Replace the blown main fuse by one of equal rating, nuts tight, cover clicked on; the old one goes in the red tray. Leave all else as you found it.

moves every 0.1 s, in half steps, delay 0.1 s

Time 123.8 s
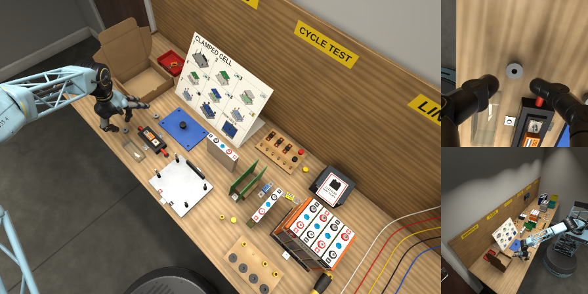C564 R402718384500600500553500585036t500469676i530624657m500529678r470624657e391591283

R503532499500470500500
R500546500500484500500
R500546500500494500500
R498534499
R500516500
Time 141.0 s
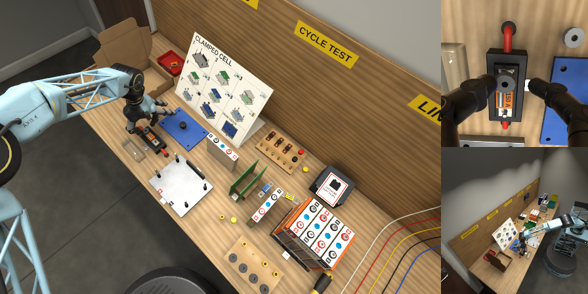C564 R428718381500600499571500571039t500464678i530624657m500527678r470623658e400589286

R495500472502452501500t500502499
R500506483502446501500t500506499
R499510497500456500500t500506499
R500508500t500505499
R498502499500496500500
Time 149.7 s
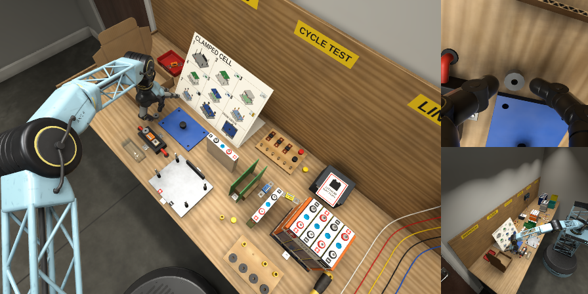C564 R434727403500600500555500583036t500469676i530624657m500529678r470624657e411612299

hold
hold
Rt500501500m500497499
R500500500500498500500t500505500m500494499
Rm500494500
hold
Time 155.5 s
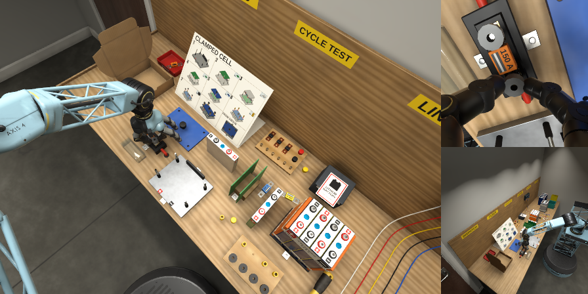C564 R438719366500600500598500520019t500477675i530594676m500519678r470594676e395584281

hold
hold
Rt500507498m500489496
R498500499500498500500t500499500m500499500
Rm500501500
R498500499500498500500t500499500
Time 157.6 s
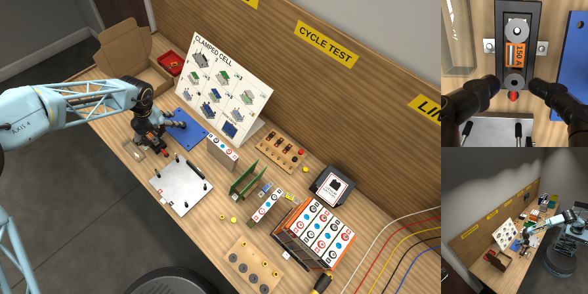C564 R438716366500600500572500570032t500471676i530621660m500527678r470620661e403579279

R514502512r500503497
R514504519i500505496r500503497
R502504521r500506494e497518512
R496502524i500503497
R497506525
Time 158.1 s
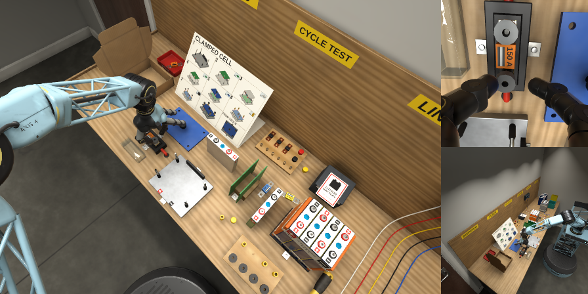C564 R440716370500600500572500570036t500468676i530625657m500527678r470618663e403582282

R506506523t500504500
R514506522t500505500
R521504519
R525504513t500507499
R532504507t500507499
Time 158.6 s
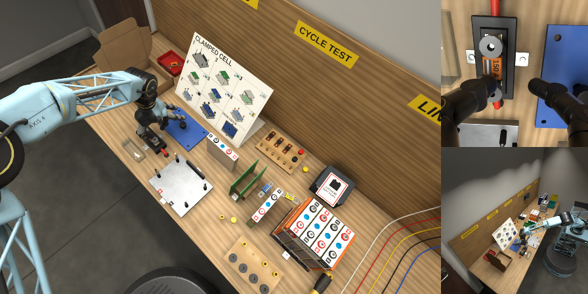C564 R441716376499600499572501569036t500467677i530625657m500527678r470619662e405586285

R539502500t500508498
R541502489
R529500479
R511500474t500498500
R496502471t500497501
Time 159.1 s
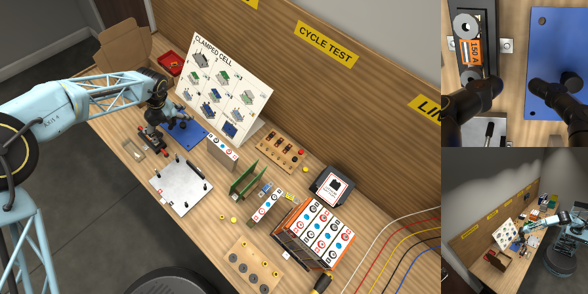C564 R449716374500600500572500569029t500475675i530625657m500527678r470619662e409584285

R486504474t500496501
R484504477
R479504481t500492502
R473504486t500490503
R468504493t500489503
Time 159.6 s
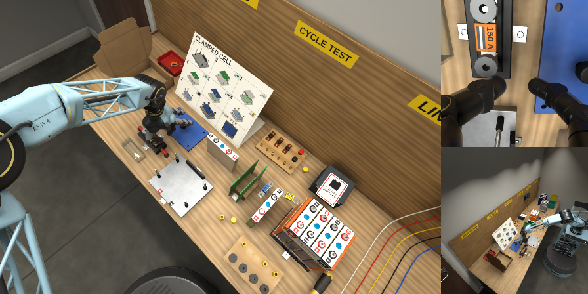C564 R447717367500600500572500570027t500477674i530625657m500527678r470619662e407580281

R467506502t500488503
R466506511t500488503
R471508517t500490503
R481508521t500494502
R490504525t500498501
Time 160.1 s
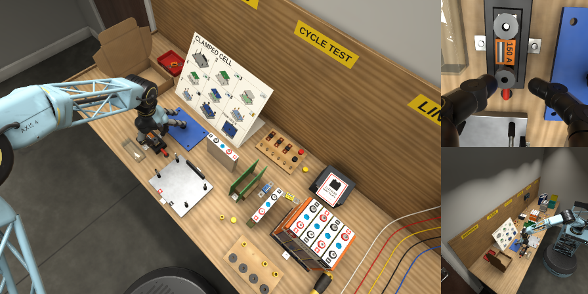C564 R440717369500600499572500570039t500464677i530625657m500527678r470619662e404582282

R499500523t500502500
R509500523t500504499
R515498520t500506499
R520500516t500509498
R527498514t500511498
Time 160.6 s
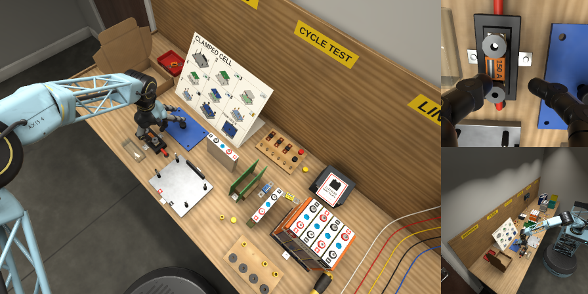C564 R440717375500600500572500569043t500461678i530625657m500527678r470619662e405585284

R536496510t500513497
R545494505t500516497
R552494495t500522496
R547502474t500519496
R522502464t500509497e501484488
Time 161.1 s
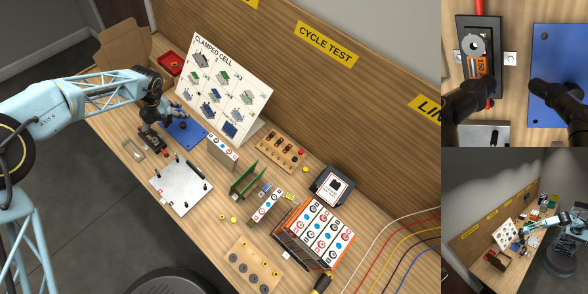C564 R448717376500600500573500568030t500473675i530625657m500527678r470619662e410585285

R492502470t500498500e487482487
R484504474t500493502e485486487
R484502477500498500500e486488488
R479504481t500492502
R473504486t500491502
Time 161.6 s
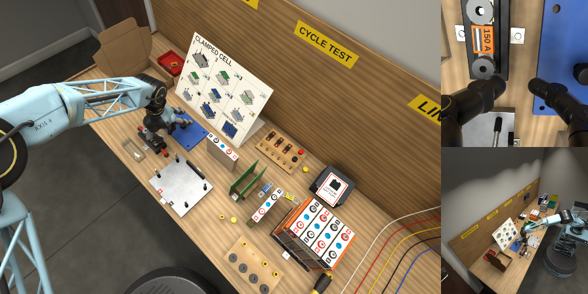C564 R448717368500600500572500570026t500478674i530625657m500527678r470619662e407581282

R470504494t500489503
R466504503t500487503
R465506512t500487504
R470508518t500489503
R484508520
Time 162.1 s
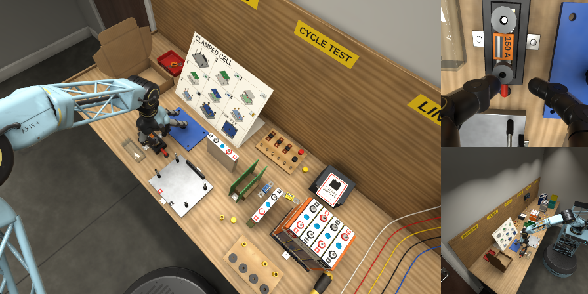C564 R441717368500600500571500570035t500468676i530625657m500527678r470619662e403581281

R490500508t500497501
R492490483t500501500
R495488472t500505499
Rt500507499
hold
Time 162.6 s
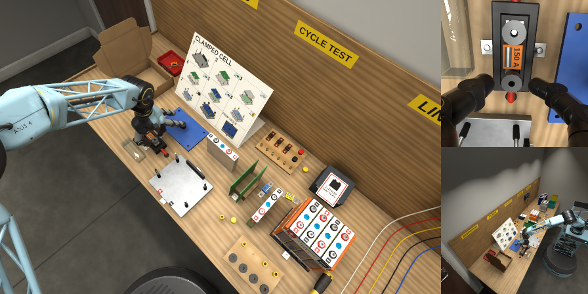C564 R439716366500600500571500570038t500465677i530625657m500527678r470619662e402579279

R497500501
hold
Rt500502499
R501502503
R505508513
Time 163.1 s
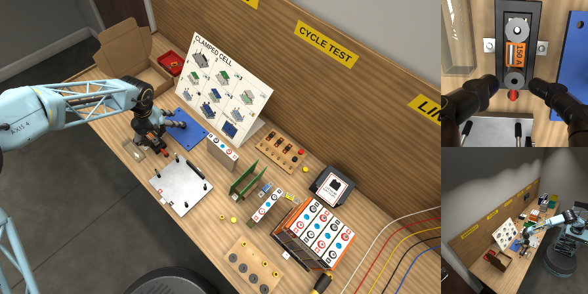C564 R438716366500600500572500570033t500470676i530625657m500527678r470619662e402579279

R509512526
R507510529
R504504527t500501500
R507506525t500503500
R515504525t500505500
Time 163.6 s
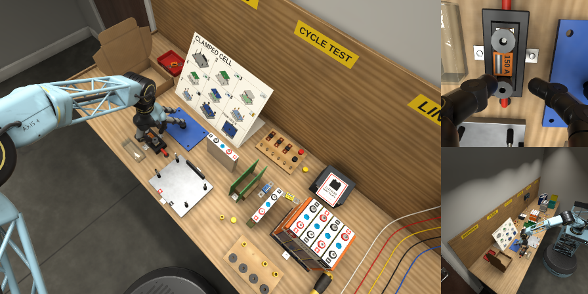C564 R439717372499600500572501570036t500467676i530625657m500527678r470619662e404584283

R524504519t500506499
R530504513t500507499
R537502506t500508498
R544500499t500508498
R543500483t500507499
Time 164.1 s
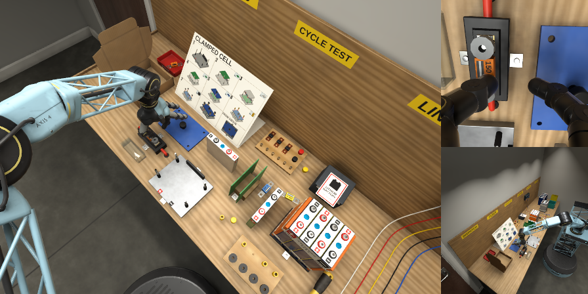C564 R444717377499600500572501569032t500471676i530625657m500527678r470619662e408586286

R528500473501498498500t500502500
R503502471t500498501
R489506470t500496501
R484504474
R481502478t500492502
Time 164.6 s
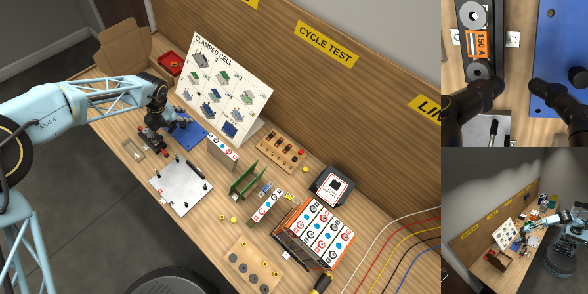C564 R448717370500600501572500569025t500478674i530625657m500527678r470619662e408582283

R475502483t500489503
R470502491t500488503
R463504501t500487503
R462506510t500486503
R466506521t500488503
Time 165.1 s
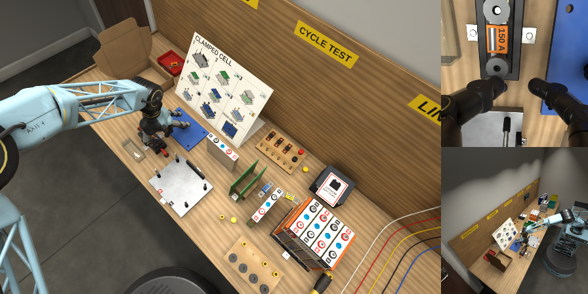C564 R443717367500600500571500570031t500472675i530625657m500527678r470619662e405580281

R482508522
R495502525t500497501
R505498525t500501500
R511500522t500503500
R516500519t500506499
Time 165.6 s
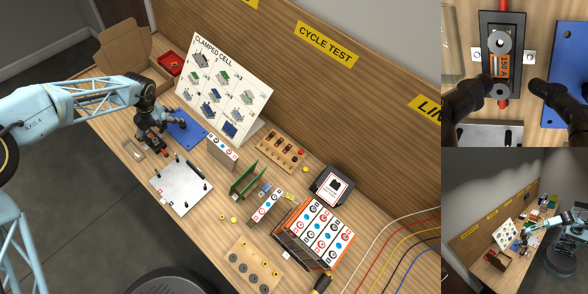C564 R440718373500600500572500570043t500461678i530625657m500527678r470619662e404584284

R523498516t500509499
R533498513t500512498e510510510
R542498507t500515497
R548500497t500517497
R546504478t500518496
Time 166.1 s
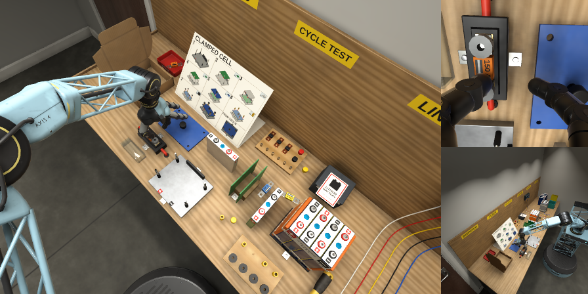C564 R443717377499600501573501569041t500462677i530625657m500527678r470619662e407586286

R537504460t500514497
R501502467t500502499
R483506471t500496501
R480504476t500494501
R476502481t500493502
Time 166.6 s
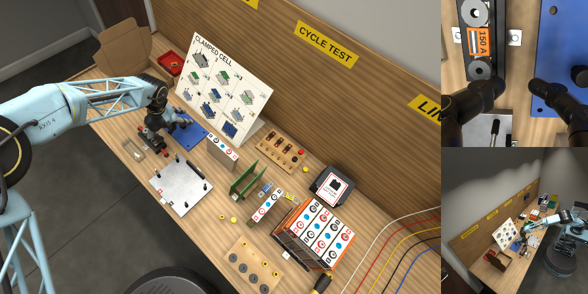C564 R448718369500600501572500569026t500478674i530625657m500527678r470619662e408582283

R470502487t500491502
R466502496t500488503
R462504506t500486504
R460504516t500485504
R470504523t500488504
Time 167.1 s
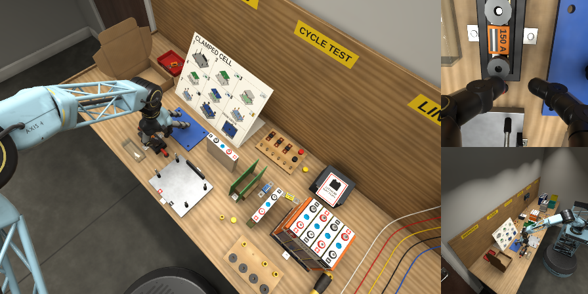C564 R443717367500600500571500570031t500472675i530625657m500527678r470619662e404580281

R486506520500498500500
R494502498500478500500
R494500474500458500500t500503500
R495504475502448501500t500506498
R497510491502448501500t500507498
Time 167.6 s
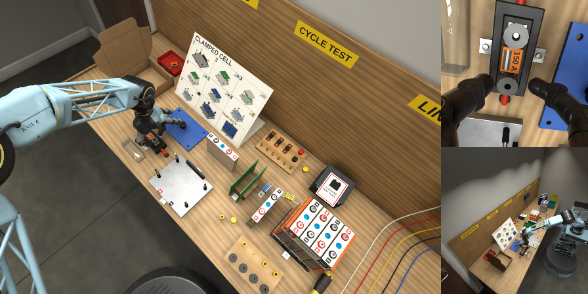C564 R438718367500600500555500584039t500464678i530625657m500527678r470619662e406578280

R500512500500466500500
Rt500503499
R498500499
hold
R500500500t500501500
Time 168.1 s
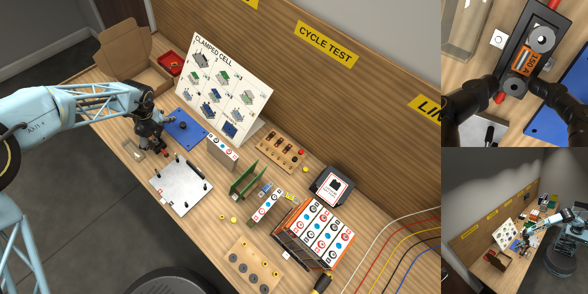C564 R438720366500600500537500593034t500470676i530625657m500527678r470619662e408578280

hold
Rt500501500m500498500
Rt500505500m500495500
R500500500500502500500t500508500m500492500
Rt500510500m500495500
Rt500505500m500495500
Rt500506498i500499501m500489496r500505495
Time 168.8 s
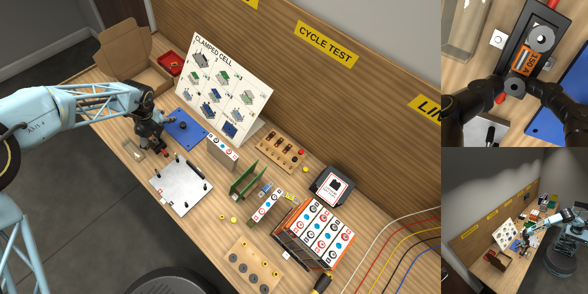C564 R438720366500600500538500592022t500477676i530625657m500522678r470619662e408578280

R500500500500506500500t500519491i500494505m500468484r500502498
R500500500500540500500t500532483i500493506m500451470r500499501e476510503
R500500500500576500500t500535480i500493506m500448465r500495504
R500498500500592500500t500536480i500492506m500447465r500494504
R500498500500594500500i500492506r500494505
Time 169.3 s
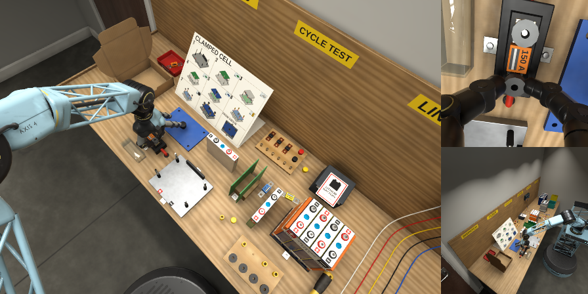C564 R438720366500600500575500566018t500478675i530617663m500520677r470614666e402581281

R499498502498572499500t500535481i500492506r500494504
R499498502498536499500i500492505r500492505
Ri500492505
Ri500492505r500495503
R500500500500500500500i500492505r500496502
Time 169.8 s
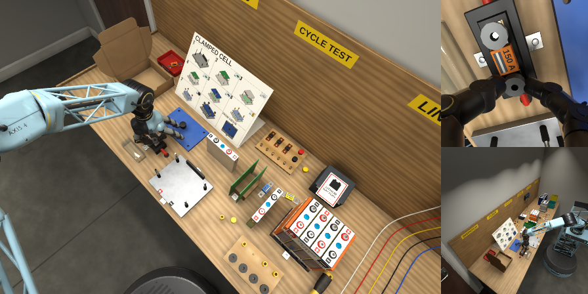C564 R438720366500600500592500539018t500478675i530605671m500520677r470604672e397583281

hold
Ri500496502r500497502
Rr500497502
hold
Rt500529486i500499500m500455475r500499500
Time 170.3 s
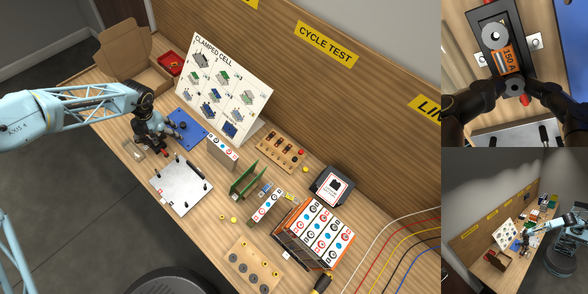C564 R438720366500600500592500540018t500478675i530598675m500520677r470599675e397583281

Rt500512496i500499500m500481493r500501499
R500500500499502502500t500499500i500501500m500499500r500502499
Ri500501500m500501500
Rt500499500
hold
Rt500498499m500501499
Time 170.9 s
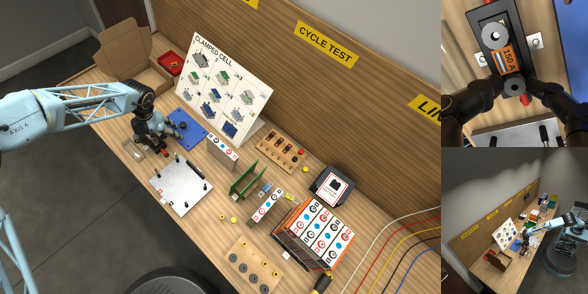C564 R438720366500600499592500539023t500476676i530599675m500523678r470601674e398583281

Rt500494500i500507496m500505500r500507496
Rt500493500i500514491m500506500r500513492
Ri500515490r500512492
Rt500498500i500515490m500502500r500509493
R500496500t500498500i500513490m500502500r500508494
R500482500t500495500i500510492m500505500r500510492
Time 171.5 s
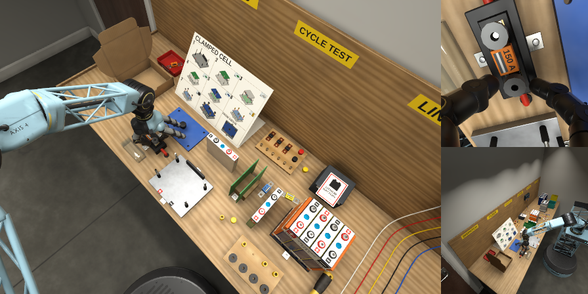C564 R438720366500600499592501539036t500469675i530619662m500528678r470615665e398583281

R498464499t500492500m500508500r500509493
R495460497506506499500t500489500i500505496m500511500
R492466494510512500500t500488500i500505496m500511500r500503497
R484476491517522500500t500488500i500503497m500512500
R475484490523532499500t500487500i500501499m500512500
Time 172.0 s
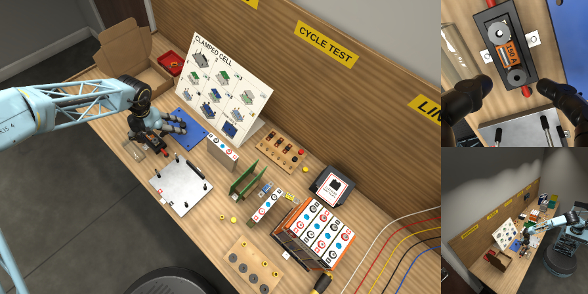C564 R437712366500600505594498533059t500458676i530625657m500540678r470624658e396576274

R470490487530540499500t500487500i500501499m500512500
R467496487533542501500t500487500m500512500
R469498486535542505500t500487500m500512500
R467500487536540508500t500487500m500512500
R475500487529532508500t500487500m500512500
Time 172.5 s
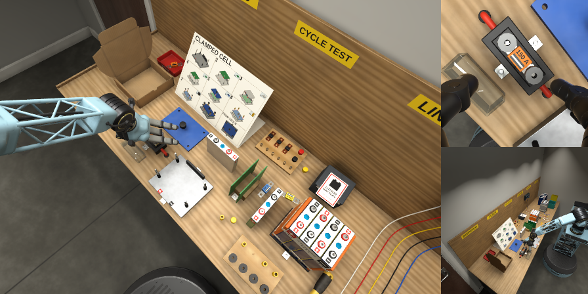C564 R429710363505594533600497495094t500440676i530623658m500558678r470625657e391565262

R484500491519522504500t500488500m500511500
R486502495513516502500
R487502498512514503500
R488502497514514505500
R490502493513514502500
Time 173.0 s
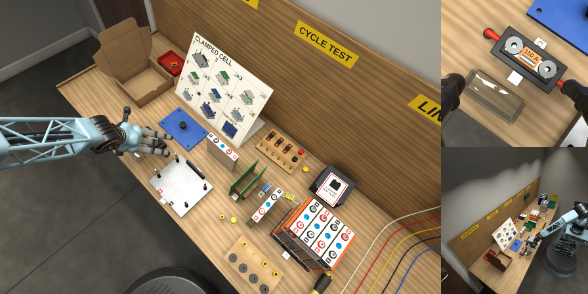C564 R424710362509588547597503476119t500428676i530623658m500570678r470625657e400559259

R491498492511514498500e583480503
R488496497509512497500e557488502
R488500497509512497500e527498504
R487500498509514497500e509502504
R487500498509514497500
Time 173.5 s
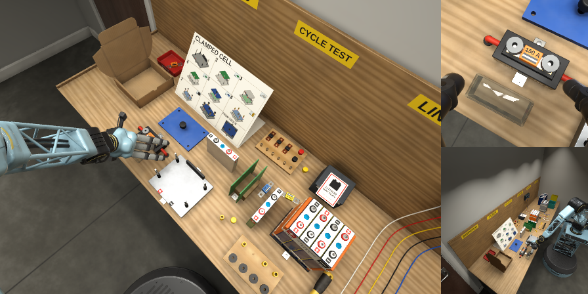C564 R422710360517582554593505464120t500427676i530623658m500571678r470625657e413556260

R489500498509514494500
R482504495514522490500
R470506491523536484500
R465510491524542480500
R467512492522540479500
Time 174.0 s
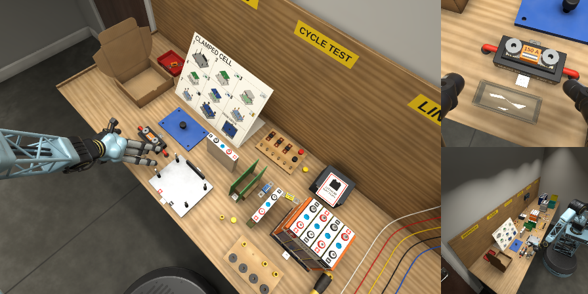C564 R417710359537572559583504444120t500427676i530623658m500571678r470625657e401561262

R475518495517530482500
R483522496509520487500
R492516497506510492500
R498508499502504497500
hold
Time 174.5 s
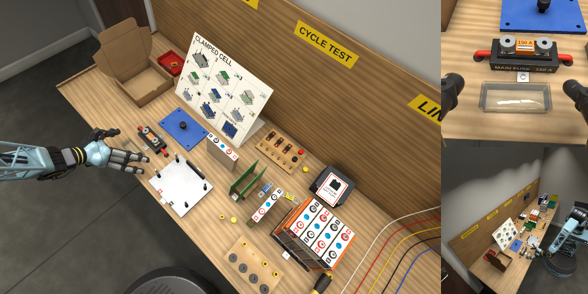C564 R413714358556560556570502429120t500427676i530623658m500571678r470625657e390570267

R500500500
hold
hold
R504514498498498499500
R507530497498496499500
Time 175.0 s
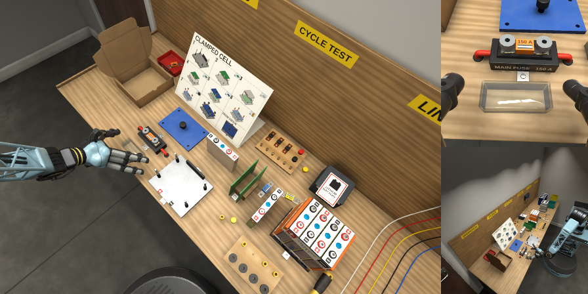C564 R413715358557560556570501428120t500427676i530623658m500571678r470625657e389571267

R507544497498496499500
R503546499
R503540499500498500500
R500528500
R501514498
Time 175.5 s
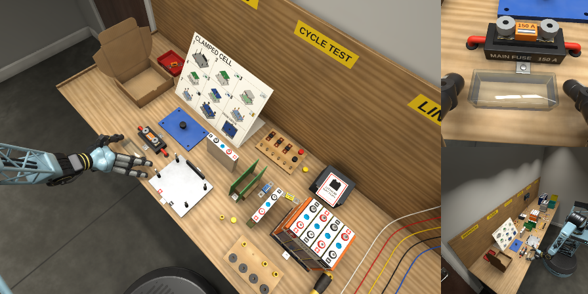C564 R414726357556560557572500430120t500427676i530623658m500571678r470625657e387578272

hold
hold
Rt500505500i500501499m500498500
R500500500501502498500t500508500m500495500
Rt500507500m500492500
Rt500507500i500502498m500490500
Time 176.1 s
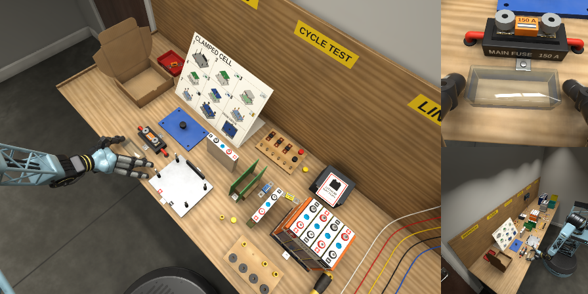C564 R414727357556560557571500430110t500433676i530622659m500566678r470625657e386579273

Rt500507500m500495500
Rt500503500m500499500
Rt500511501i500501499m500476499r500497503
Rt500526500i500497502m500451493r500493506
Rt500540496i500494505m500434483
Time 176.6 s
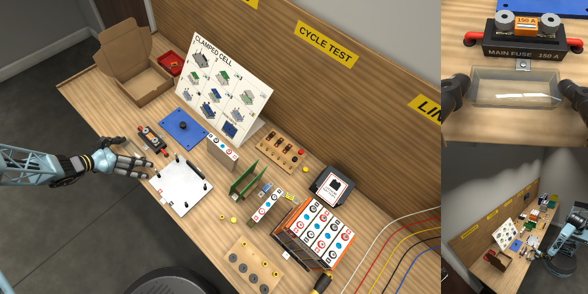C564 R414727357556560557571500430103t500435676i530621660m500561678r470624658e386579273

Ri500492506m500439485r500492506
Rt500540495i500494504m500444485r500492506
Rt500534497i500495503m500452490r500492506
R500496500t500527499i500498501m500460494r500492505
R500484500t500520500i500501499m500469497r500492505
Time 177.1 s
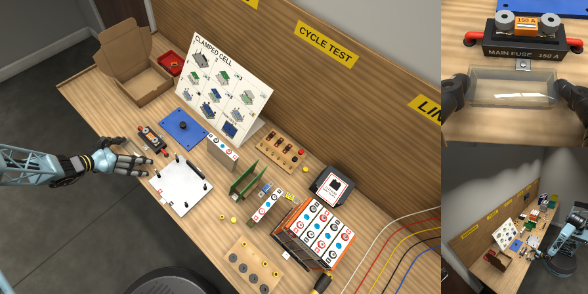C564 R414727357556560557571500430099t500436676i530605672m500558678r470612667e386579273

R502468501t500516500m500476498r500492505
R503448502t500514500m500479498r500492505
R508436506t500513500r500492505
R518432512t500516500m500473498r500494503
R530438520t500519500m500469497
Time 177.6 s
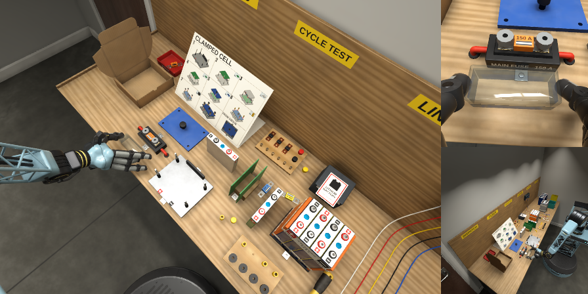C564 R415715358556560557571500430102t500435676i530602674m500560678r470600674e391569266

R543458529500502500500t500520500m500468497
R550478537t500521500m500467497r500498501
R552496541500502500500t500527499i500506496m500458494r500497501
R552506538t500540496i500507496m500440485r500498500
R538514529502502501500t500545494m500434481r500499500
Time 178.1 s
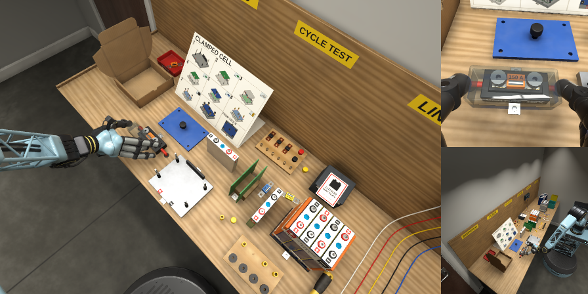C564 R427707367557560556570500429101t500436676i530602674m500560678r470596676e398568268

R523520516t500545493m500434480
R508512506i500503498r500499500
Rt500545493m500434480
hold
hold
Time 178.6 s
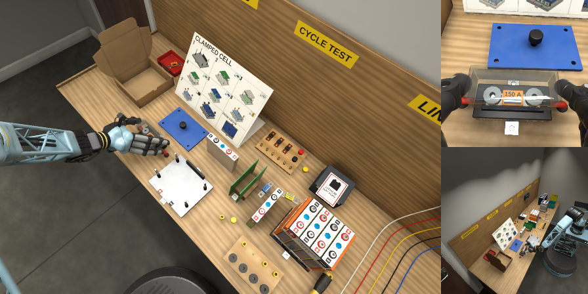C564 R432710370557560556570500428100t500436676i530606672m500560678r470594676e399570271

hold
R500500500
hold
R499502502
hold
R500500500
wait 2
